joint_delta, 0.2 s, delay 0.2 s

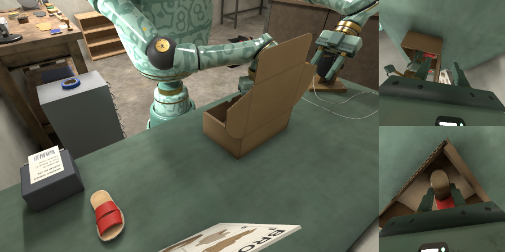R joints 60 -9 -71 62 85 -113 128, 456 82 56, -1 -1 -100, 45 89 -1, 41. L joints 75 50 -75 73 138 -85 -48, 553 255 179, 2 -61 -79, 100 5 -1, 51. Torso joints 347. Base. Camera 872 -437 502, -66 41 -63, 55 83 -5

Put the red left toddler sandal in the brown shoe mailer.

R472487489437435587429511 L500499500499500500499500 B500500500
